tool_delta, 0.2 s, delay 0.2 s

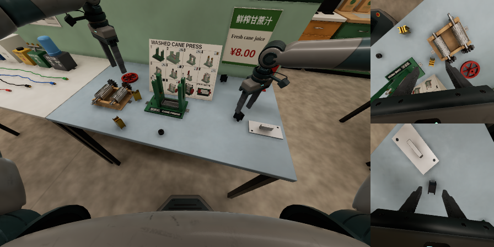R 295 451 441, 0 100 0, -89 0 -45, 63. L -330 316 591, 0 100 0, -75 0 66, 82. Base. Head 0 52. Camera 1378, 0 80 61, 100 0 0

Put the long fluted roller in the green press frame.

R500500500 L552589545499500471500 B500500500
